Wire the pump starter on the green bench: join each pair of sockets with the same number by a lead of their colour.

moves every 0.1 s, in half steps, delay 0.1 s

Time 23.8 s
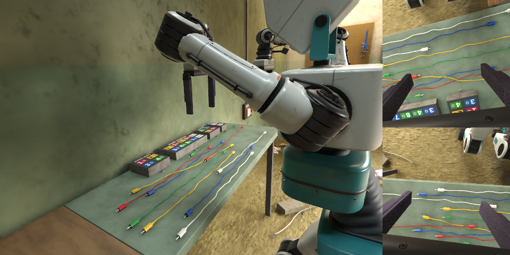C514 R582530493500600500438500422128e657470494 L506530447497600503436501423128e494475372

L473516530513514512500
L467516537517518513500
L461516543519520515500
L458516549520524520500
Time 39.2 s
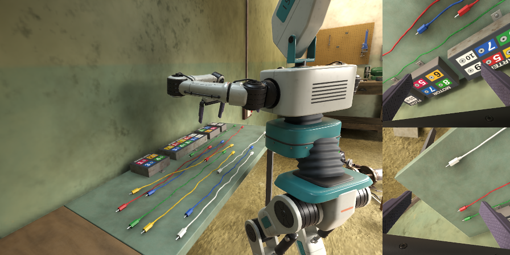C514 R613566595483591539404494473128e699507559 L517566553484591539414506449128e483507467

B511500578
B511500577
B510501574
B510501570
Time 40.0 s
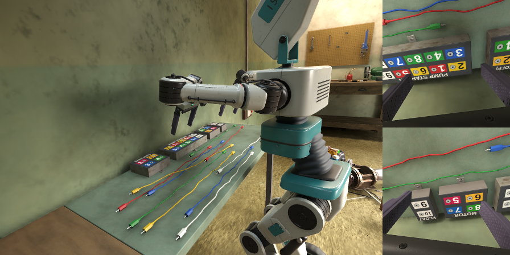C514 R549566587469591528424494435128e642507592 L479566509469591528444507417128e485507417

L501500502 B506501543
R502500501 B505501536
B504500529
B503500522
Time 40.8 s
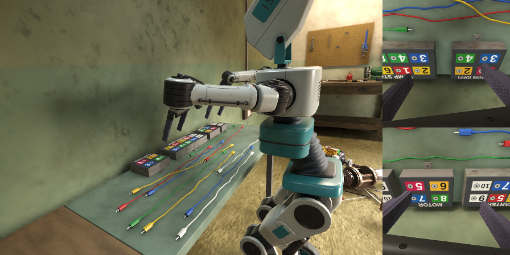C514 R530567579465591524433494426128e621507596 L472566492465591524456506410128e490507401

hold
hold
R500496500 L500496500
R500484500e500484500 L500484500e500484500
R500468500e500466500 L500466500e500466500
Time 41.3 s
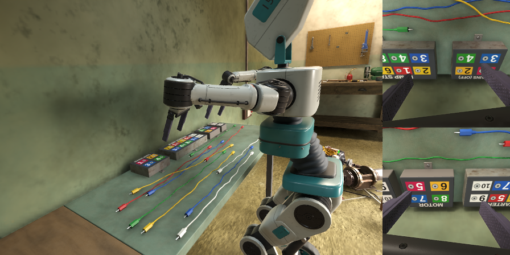C514 R530566579465591524433494426128e622506596 L472566492465591523456506410128e490506402

R500456500e500458500 L500456500e500458500
R500456500e500458500 L500456500e500458500
R500462500e500460500 L500462500e500460500
R500476500e500470500 L500476500e500470500
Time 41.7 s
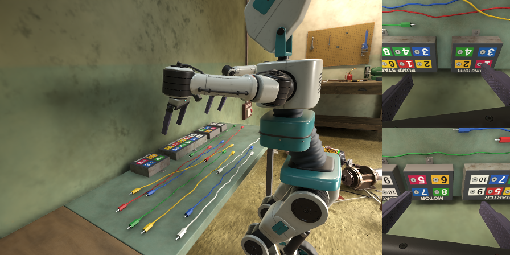C514 R530555579465591524433494426128e622496596 L472555492465591523456506410128e490496402

hold
hold
R500500500
hold
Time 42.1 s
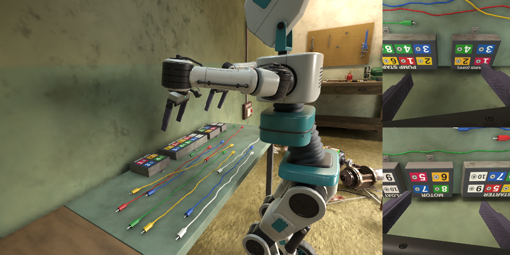C514 R530554579465591524433494426128e622495596 L472554492465591523456506410128e490495402

hold
R504502507502504501460 L501502502500496500460
R512506518502510501460 L505508505499490502460
R520514532504516499460 L508516510499484504460
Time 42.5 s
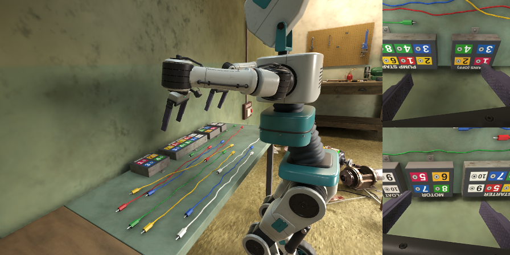C514 R531555581465590525432494427128e622495597 L472555493464591523458506409128e490495403

R527520545506522500500 L511522513497476503460
R533522554508528500460 L514528516497470503460
R539526562509532498460 L518530519497466505460
R541526563509534498460 L518532519497466505463
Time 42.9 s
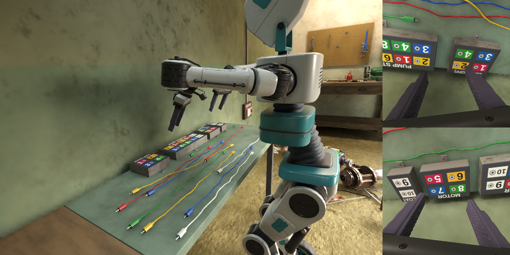C514 R538559591471589536419498441059e626498597 L475560496458590513477503403049e488495416

R541526563510536501473 L518532519497466505500
R543526563511536499500 L518532519497464505500
R543526563511534499500 L518532519497464505500
R543526563511534499500 L518532519497464505500
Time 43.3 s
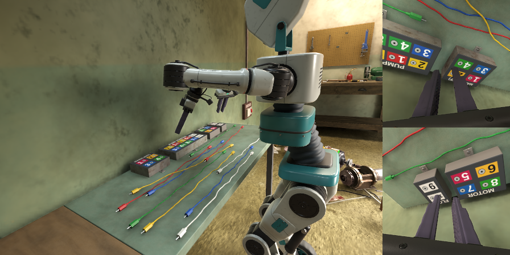C514 R548566607485585550405502468022e629501598 L479568501452588496508500400022e489498433

R543526563511534499500e504508501 L520532520498466506500
R542526561508534500500e502508501 L520530520498466506500
R544526561508534500500e500510500 L520532518497464505500
R544526561511534499500e500510500 L522532518497466505500e528512572
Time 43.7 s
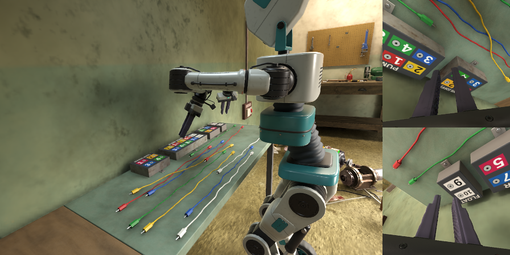C514 R556571620498582557400503491022e630503598 L483574505452586483532499405022e492503449

R544526559511534499500 L521532520497466505500e532502567
R542524559510534501500 L520528520498466506500e534508565
R542526559510532501500 L522532518498466506500e536512559
R545526558509532498500 L521532520497466505500e540518560
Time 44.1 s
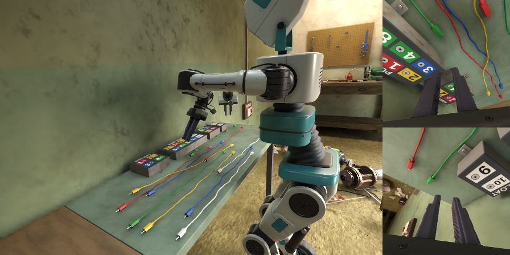C514 R566577634514578561402503518022e629506598 L487582509455583467556498417022e500505463

R543526557511534499500 L521530520497466505500
R538532550511534499500 L520528518498466506500
R531538539508530500500 L515526512498468506500
R522540527506524500500 L511522507499474504500
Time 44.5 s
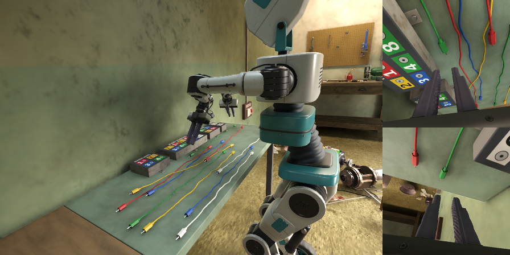C514 R575584645531573561410502543022e624510597 L492588513462580454576499435022e509512475

R515538514506520500500 L507520504499480504500
R507530506504512501500 L504516501499488502500
R501522502502504501500 L502510501
L500506500500498500500
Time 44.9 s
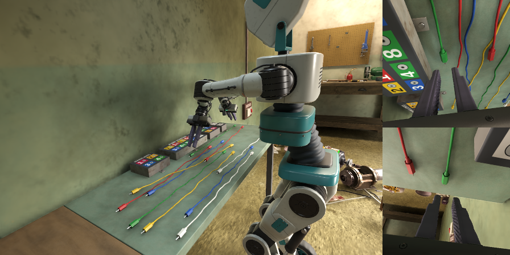C514 R578592649539571559416500554022e619514597 L493592514467579448584500446022e513515478

R498502499500500500500
hold
hold
R501506498 L499504502
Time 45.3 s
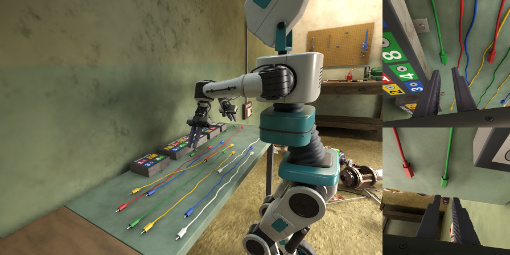C514 R577592649539571559416500555022e619514597 L493593514468579448585500447022e513516478

R503512497 L499512502
R504520493 L499522502
R505528491 L499528502
R504530493 L500528500
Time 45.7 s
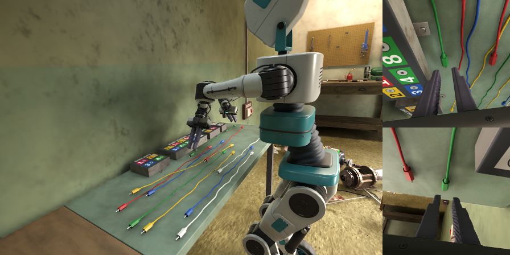C514 R578596647539571559416500555022e619516596 L493596514468579448585500447022e515519479

R503528495 L498526501
R501522496 L499524502
R500518500 L500518500
R500512500 L500512500
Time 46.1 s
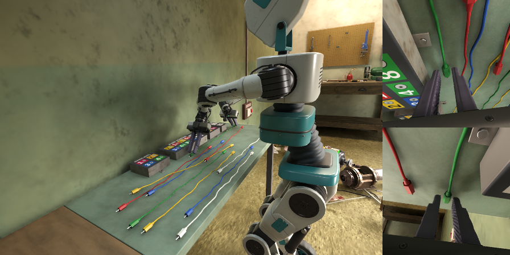C514 R579601646539571559416500555022e618518596 L493602515467579448585500447022e517522480

R500508500 L500508500
L500504500
hold
R500504500500502500478 L500502500500502500478
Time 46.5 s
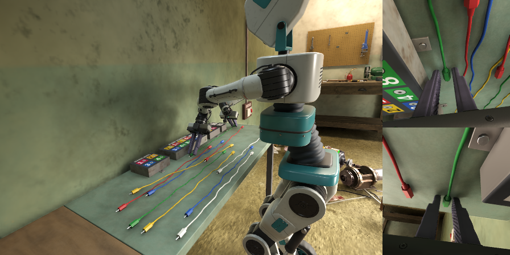C514 R579603646539571559416500554022e618519596 L493603514467579448585500447022e517522480

hold
hold
hold
hold
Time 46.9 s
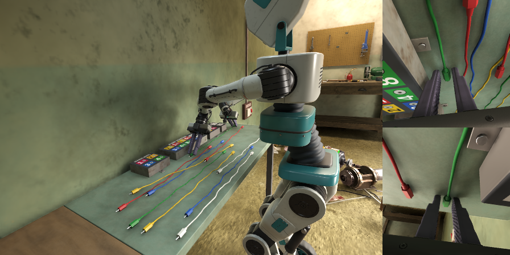C514 R579603646539570559417500555019e617519595 L493603515467579448584500446014e517522480

hold
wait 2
R500496500 L498496499
R500486500 L498486499
R499466502501500504500 L500466500503498503500
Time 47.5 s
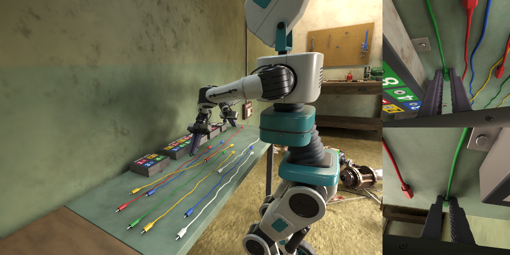C514 R579602646539571559417500555013e618518596 L493602515467579448584500446013e516521479

R497450497502500509500 L500452500507498504500
R492444485502500517500 L497444497512500508500
R484444473502502523500 L496444491518498511500
R477452454503504528500 L496452484525496513500
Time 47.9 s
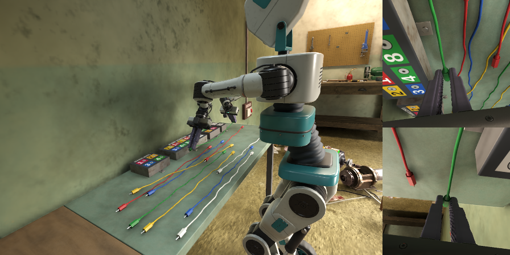C514 R577591644532574560417491555013e626512598 L493592514463581455584509447013e508511473

R467464437502504532500 L494464478527496516500
R461474423503504534500 L493474473529496516500
R458480416503504534500 L493478471529494516500
R457482414503506534500e502494501 L492480469529494516500
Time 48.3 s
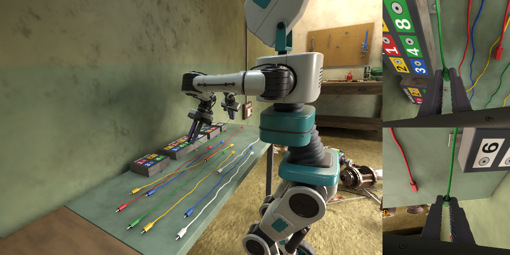C514 R570583629514578561424469557013e632511598 L491584509453584472583531454013e497504459

R455480413501506533500 L492480469527494516500
R454480415501508533500 L492480469527492516500
R454480415501510533500 L490478468529490516500
R454478415501510533500 L490478468530490512500
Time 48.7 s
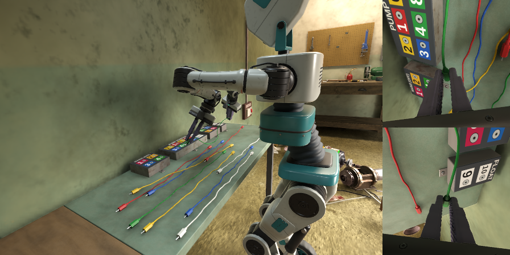C514 R560579610497578562438450560013e629511598 L489579502444582488580550467013e492500446

R453478415499510535500 L489478470528490510500
R453478415495510534500 L489478470529490506500
R452478417494510531500 L491478473531492500500
R451480414490510530500e444506491 L491480473532494496500
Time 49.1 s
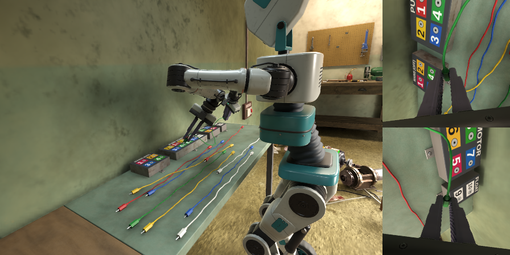C514 R550574590481576562458437565013e618514596 L487574495439579503578561486013e488498431

R449484414484508527500 L489482472531494492500
R449486412479504523500 L488484474530496487500
R447490411473502522500 L488488476529496485500
R443494412471500521500 L487494478529498483500
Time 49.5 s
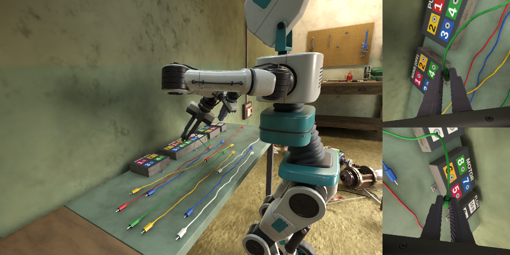C514 R539570571468579552474440575013e606516593 L485570489445581520583556504013e488499408

R440498414471500521500 L485496479529500483500
R438498415470500521500 L481496478530500481500
R436500414470498521500 L478498482530500481500
R431500419470498521500 L475498485530500481500
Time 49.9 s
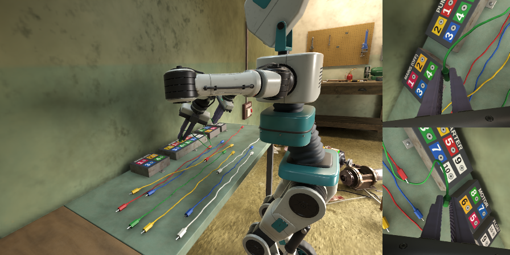C514 R525569551456583534482455588013e598521588 L481569484456581539590541516013e497504383

R427500424470500521500e470520480 L470498490530500481500
R421498433471500521500 L464498496530500481500
R416498442471498521500 L456496503529500483500
R410498457470498521500 L447496513531500484500
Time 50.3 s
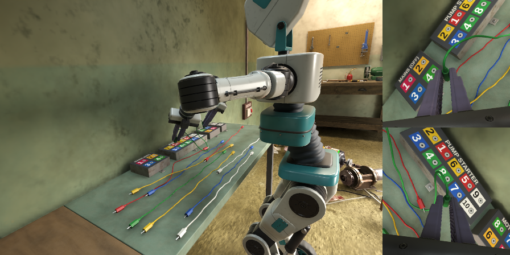C514 R508569534444581515488474596013e591526583 L474569483467575557594523524013e506506370

R410498474470498521500 L440498521530498481500
R416504490474500520500 L439504525527498483500
R429514504479500517500 L447514527524500488500
R450528509484498512500 L461530523517500492500e479502523
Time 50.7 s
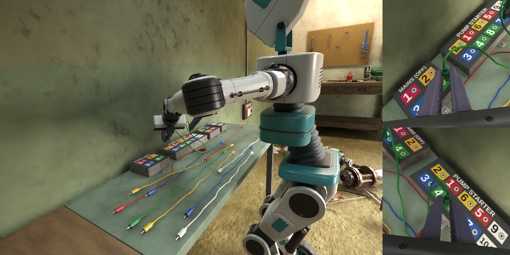C514 R490570529433574498490494599013e590532580 L461569487476565572596505527013e504508372

R470542511490500508500 L475542516510498494500e483506524
R487548509 L488546507
R497546503499500502500 L498548501
R500536500 L500536500
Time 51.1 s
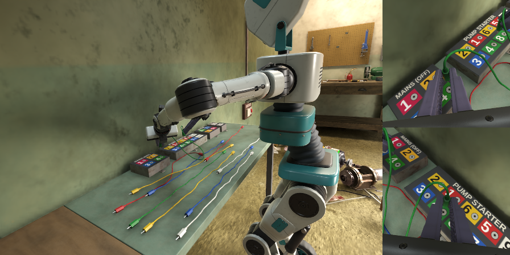C514 R484579530430571492489500599013e592538579 L456579490478561576596500528013e501510376

R500524500 L502522499
R500510500 L502510499
L500504500
hold
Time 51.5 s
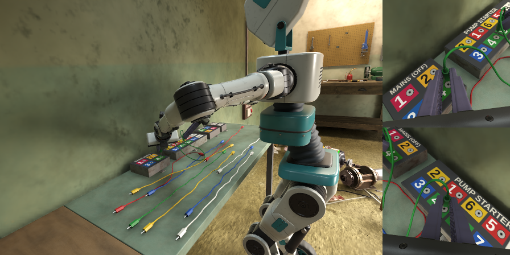C514 R483583530429570492489500599013e593540578 L456583490478561576596500528013e501511377

hold
R500504500 L501502498
R501508498 L501506498
R501512498 L501512498
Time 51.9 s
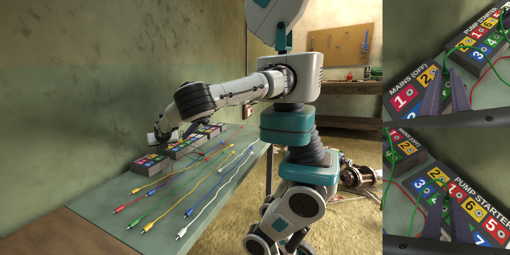C514 R484584530429570492489500599013e593540578 L456584490478561576596500528013e501511377

R502516499 L500516500
R502516499 L498516499
R500516500 L501516498
R502522501501500498500 L501520498
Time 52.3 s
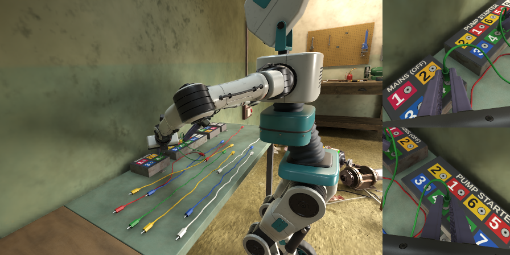C514 R484587530429570492489500599013e594542578 L456587490478561576596500528013e500513377

R504528501501500496500 L501526496496500499500
R506528502500500494500 L502528494
R506530502 L502528494495500497500
R506530502500500492500 L502526494
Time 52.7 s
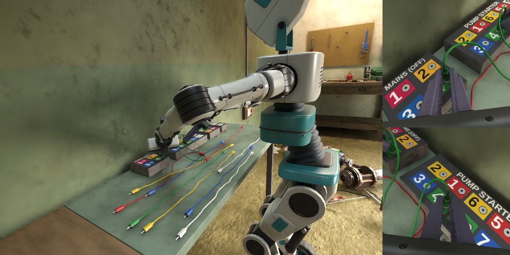C514 R484589530429570492489500599013e594543577 L456589490477560576596501528013e500514378

hold
hold
R508528500 L502526492493502496500
R508534500501500490500 L503532490
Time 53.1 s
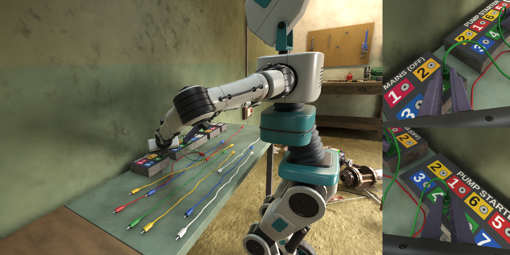C514 R484590530428569492489500599013e594543577 L456589490477561576596501528013e500514378

R510542501501500488500 L503540490491500495500
R512548501502500486500e492500498 L503546488489500495500
Re492500498
R510544501 L503542488
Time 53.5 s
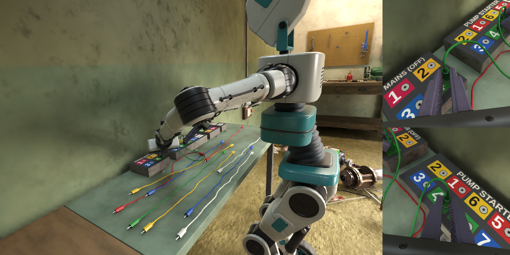C514 R484590530428569493489499599013e594543577 L456589490477560576596501528013e500514378

R508532500499500489500 L502530492491500495500
R506518500498502493500 L502516494495500497500
R502508501499502496500 L501506496497500497500
R500500500501500496500 L501498498499500498500
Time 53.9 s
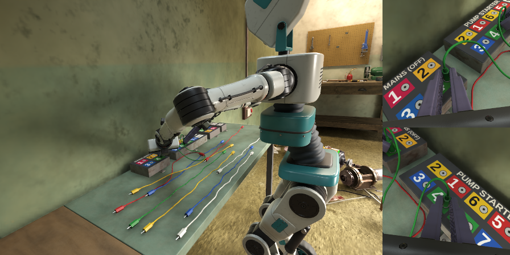C514 R484590530428569493490500599013e594543577 L456589490477560576596501528013e500514378

R500498500501500498500 L501496498
hold
hold
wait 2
R502496499
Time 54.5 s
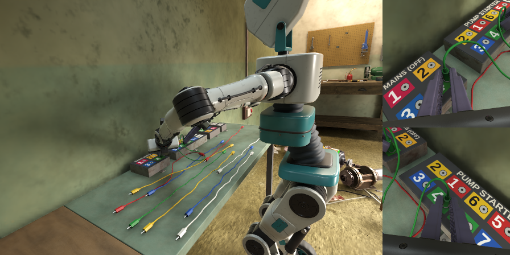C514 R484590530429570493490500599013e594543577 L456589490478561576596500528013e500514378

hold
L501496498
hold
hold
R502496501500500500510 L501496498500500500510
R502496501500500500509 L501496498500500500509
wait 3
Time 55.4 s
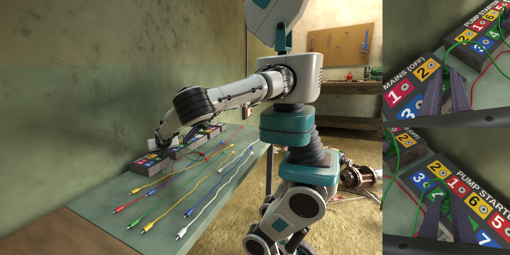C514 R484589530429570493490500599023e594542578 L456589490478561576596500528023e500514378

hold
R504498499 L501496496
R510490501 L503490488
R522478502 L506480477
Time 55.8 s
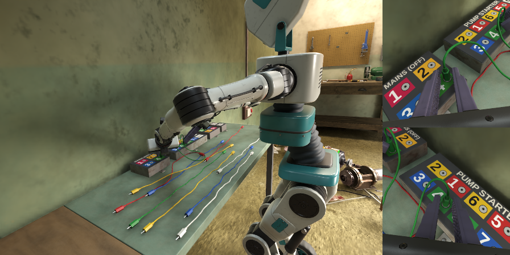C514 R485589530429570493490500599022e594542578 L456588489478561576596500528022e501513376

R536464504 L512470462
R544452506501498498500 L515458452498502499500
R546440504503496495500e517460529 L515448450494504500500
R547440511507494489500 L517444461489506501500
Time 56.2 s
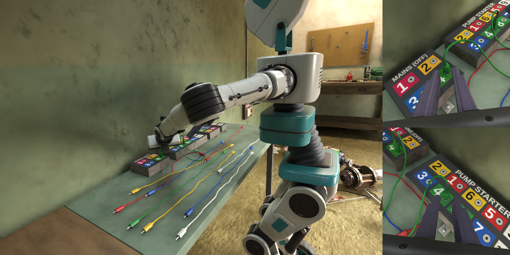C514 R493579531430571493489499599022e599537584 L459580480478562575596500528022e509510367

R546450521510492484500 L519446474481508501500
R547466533512488478500 L523454490472508503500
R553484549516486473500 L530462504468510504500
R558502561518486472500 L534474513466512503500
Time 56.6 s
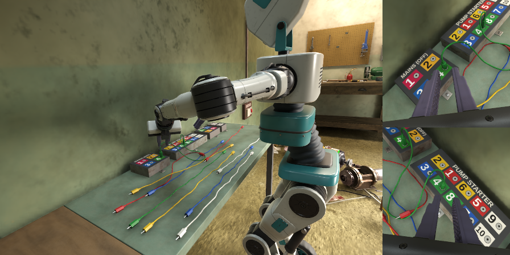C514 R504570537440580494481493598022e602526589 L464569475481573565597507521022e510507366

R564514569518486472500 L539486517464512503500e460480549
R569522575518484470500e520482510 L541494517464512505500e456474556
R570524577518484470500e535476518 L541500517464512505500
R570522577518486472500 L541506515464512503500
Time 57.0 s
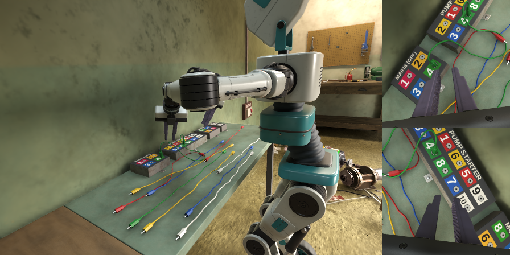C514 R520574555462592502465484592022e609520593 L474566479484589542599514508022e500502378

R570518579518486472500 L541512515466512503500
R572520577518484472500 L541520515465512505500
R570520577518486472500 L540522515464512505500
R570520577518486472500 L540524515464512503500
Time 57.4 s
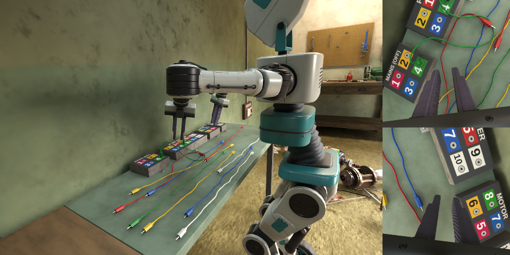C514 R534577571479597511452480586022e617516596 L482569482483596521598518496022e491497396

R570518577518486472500 L540528515466510503500
R570518577518486470500 L541528515466512503500
R568516578520484470500 L541528517464512503500
R568516578520484472500 L539528517464512503500
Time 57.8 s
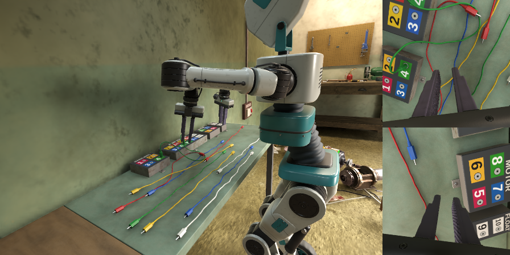C514 R549582588498597523439481577022e622515597 L491575486482598495597517482022e488495420

R570516579518486472500 L540526515465512505500
R570514579518486472500e524492502 L540524515465512505500
R568514578520486472500e524492502 L539524517466512503500
R568514578520486472500e520496501 L539524517466512503500
